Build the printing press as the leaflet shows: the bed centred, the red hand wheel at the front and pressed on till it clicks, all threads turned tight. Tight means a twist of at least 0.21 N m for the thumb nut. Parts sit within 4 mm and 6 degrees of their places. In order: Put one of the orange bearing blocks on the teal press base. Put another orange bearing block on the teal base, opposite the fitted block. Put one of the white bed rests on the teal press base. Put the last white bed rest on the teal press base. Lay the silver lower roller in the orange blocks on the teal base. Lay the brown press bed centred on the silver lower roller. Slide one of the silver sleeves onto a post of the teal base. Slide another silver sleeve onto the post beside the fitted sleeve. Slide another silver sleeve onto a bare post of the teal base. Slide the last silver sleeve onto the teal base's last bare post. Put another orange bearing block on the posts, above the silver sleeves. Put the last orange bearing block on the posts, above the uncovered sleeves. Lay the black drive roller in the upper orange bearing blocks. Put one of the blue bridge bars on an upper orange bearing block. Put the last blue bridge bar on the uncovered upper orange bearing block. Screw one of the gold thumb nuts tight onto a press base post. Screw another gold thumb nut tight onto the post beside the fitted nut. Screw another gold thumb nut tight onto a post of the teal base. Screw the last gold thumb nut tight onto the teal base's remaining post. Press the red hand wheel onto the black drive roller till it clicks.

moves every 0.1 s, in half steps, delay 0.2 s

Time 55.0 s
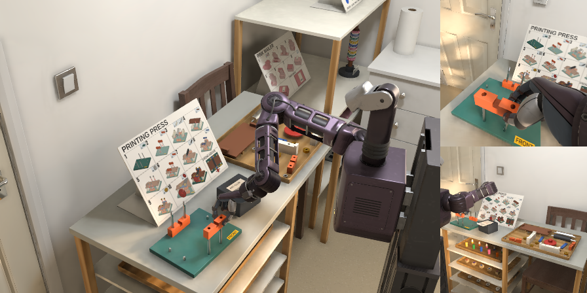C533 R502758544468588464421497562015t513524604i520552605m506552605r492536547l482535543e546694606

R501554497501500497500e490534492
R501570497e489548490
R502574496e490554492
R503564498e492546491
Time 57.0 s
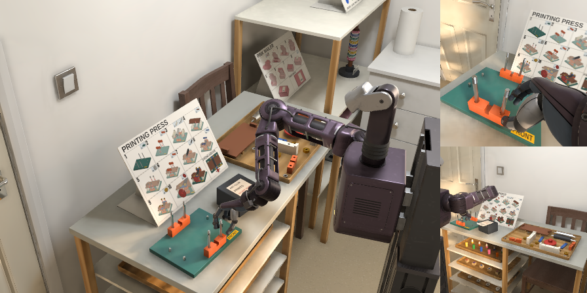C533 R505768549471589465421498561030t513518604i520561606m505561605r492533554l482532549e547701607

R560476604511496491500e600462581
R560482604511496491500l500501501
R560484604511496491500e631500581
R560488604511494491500e646528576
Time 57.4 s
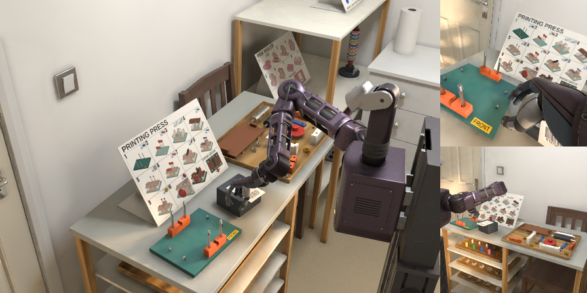C533 R517761572478593472419499559030t513518604i520561606m505561605r492533555l482532550e568690626

R561490606510496494500e666552569
R562496607510496494500e669560548
R561504608508498495500e669560529
R559514607507498496500e658552508
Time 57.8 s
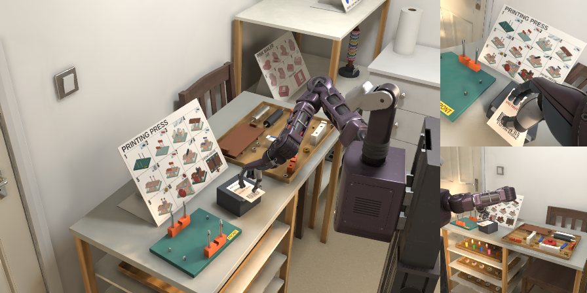C533 R529759593483596477417499556030t513518604i520561606m505561605r492533555l482533550e597697640

R558526605505498497500
R555532595
R545532580
R534526559
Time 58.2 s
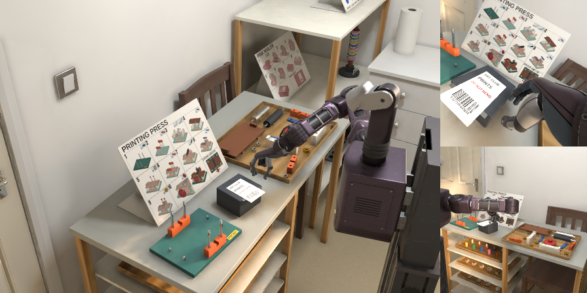C533 R539762611486597480417499555030t513518604i520561606m505561605r492533555l482533550e619705641

R522518538
R511510521
hold
hold
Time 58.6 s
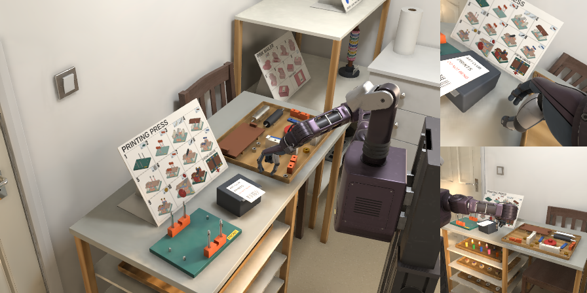C533 R545767622486597480416499555030t513518604i520561606m505561605r492533555l482533550e634709637

hold
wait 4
R497500499
hold
hold
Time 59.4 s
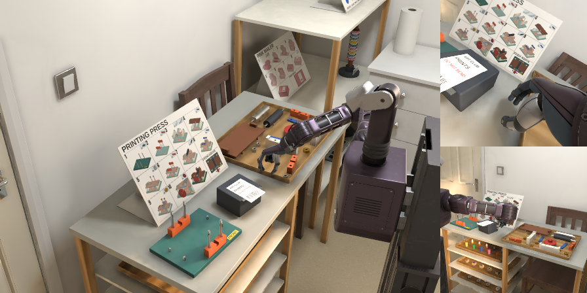C533 R545767623486597480416499555030t513518604i520561606m505561605r492533555l482533550e634709637

hold
B499499500
B492494500
B479486499
B468479499
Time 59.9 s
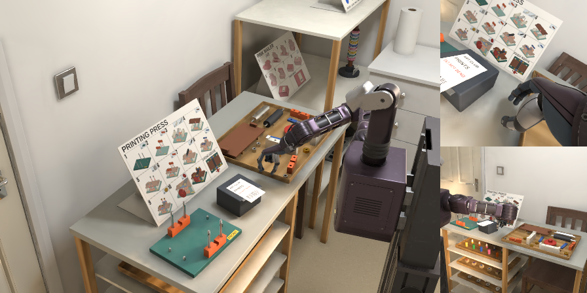C533 R545767623486597480416499555030t513518604i520561606m505561605r492533555l482533550e634709637

B463476499
B468479499
B481488499
R491500494502500499500
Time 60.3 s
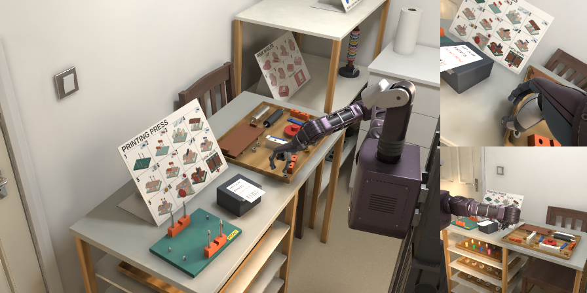C533 R562767628486597480417499555030t513518604i520561606m505561605r492533555l482533550e652709642

hold
hold
hold
hold
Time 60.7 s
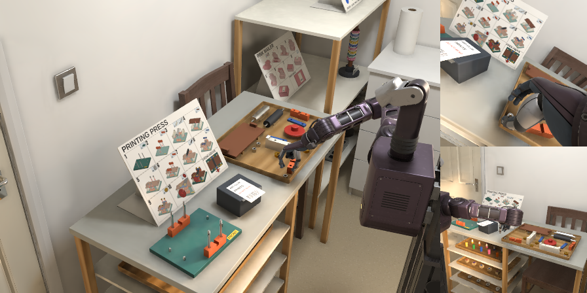C533 R564767628486597481417499555030t513518604i520561606m505561605r492533555l482533550e653709643

hold
hold
hold
R507496512
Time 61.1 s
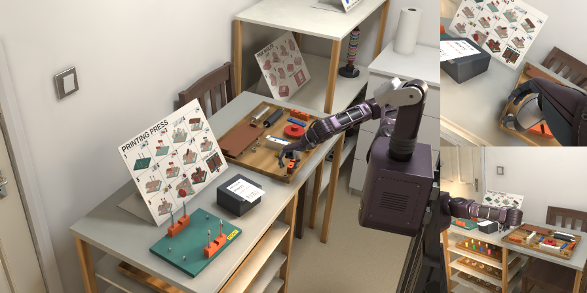C533 R564767628486597481417499555030t513518604i520561606m505561605r492533555l482533550e653709642

R516494530502500499500t499497500i499502500m500502500
R533490557503500498500
R543490577505498497500i500502500m500502500
R554490594507498496500t500499500
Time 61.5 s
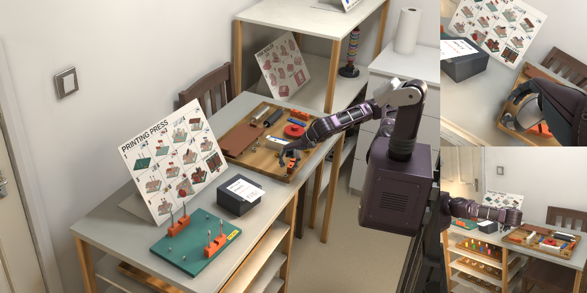C533 R566767631486597481417499555030t513518604i520561606m505561605r492533555l482533550e656709642

R555492600508496495500e548506475
R556494602508496495500e538506478
R556494602508496495500e525506484
R557496603510498494500e519502488
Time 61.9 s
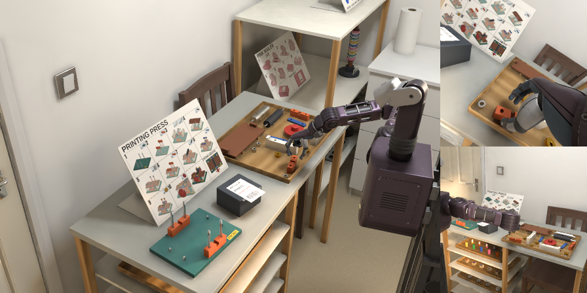C533 R575765648489598484416499554035t513516604i520563606m505563605r492533555l482533550e666710637

R557494603510498494500e510500494
R558496601510496494500e503500498
R557494599510496494500e497502502
R556494602510496494500e488502507
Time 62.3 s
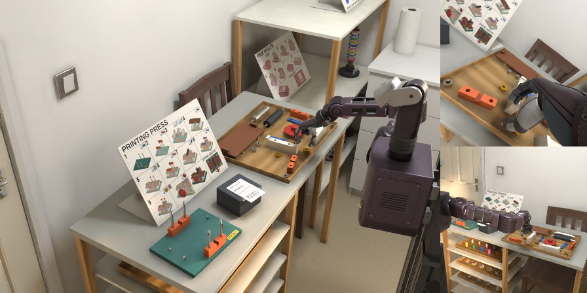C533 R586764668493599489415499552035t513516604i520563606m505563605r492533555l482533550e670711635

R556494602510498494500e480502513
R555498600510498494500
R554502594510496494500
R545508580508496495500
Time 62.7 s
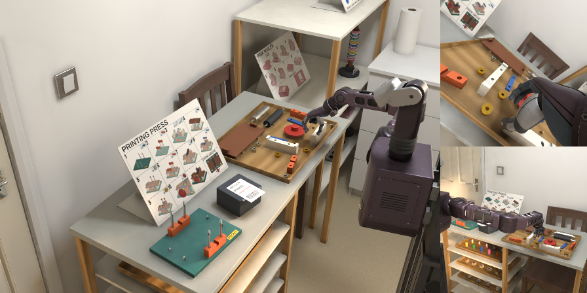C533 R598763690497600495414500550035t513516604i520563606m505563605r492533555l482533550e667711636

R535514563507498496500
R522520538
R512518519503500498500
R503512505
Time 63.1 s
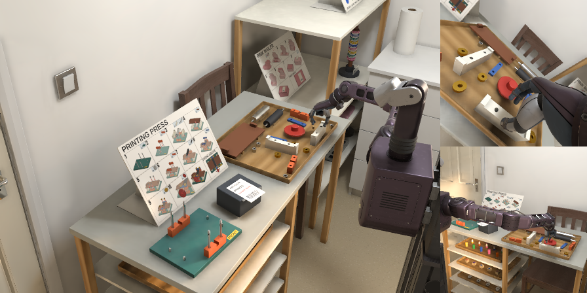C533 R606765704499600499412500548035t513516604i520563606m505563605r492533555l482533550e662711639

hold
hold
hold
hold
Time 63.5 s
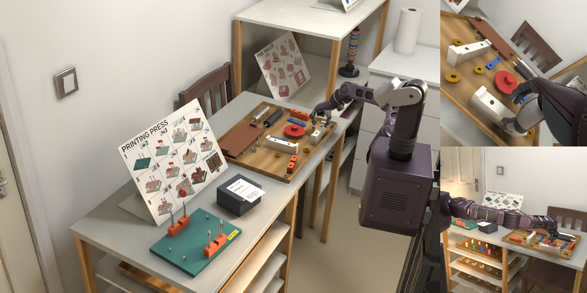C533 R607768707500600500412500548035t513516604i520563606m505563605r492533555l482533550e660711640

hold
hold
R500498496
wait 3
R498502497
R498506497
